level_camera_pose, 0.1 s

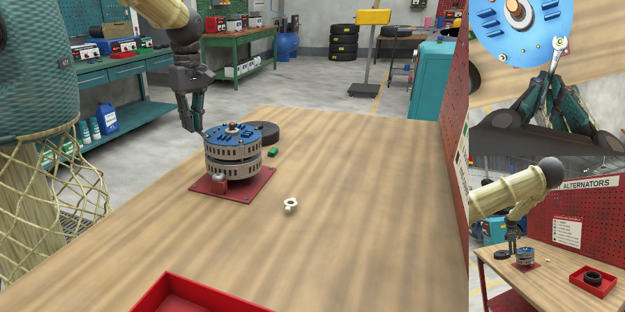R -120 275 797, -2 100 -1, -84 -2 -54, 11. Camera 424, -2 42 91, 100 4 0
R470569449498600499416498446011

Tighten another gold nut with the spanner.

R472568450500600499412500452000
